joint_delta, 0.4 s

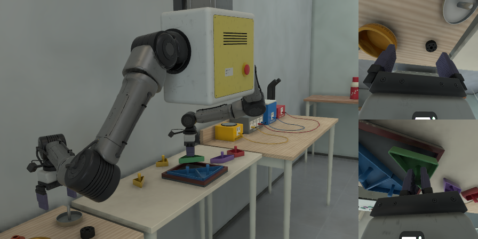R joints 3 50 -26 97 47 -78 -7, 380 -413 844, 0 0 -100, 49 -87 0, 14. L joints -7 43 -9 114 41 -95 22, 346 383 905, 0 0 -100, 0 -100 0, 94. Torso joints 495. Base. Camera -602 995 1357, 59 -79 -19, -81 -59 -4

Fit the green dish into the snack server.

R503483489467487523485494 B500500500
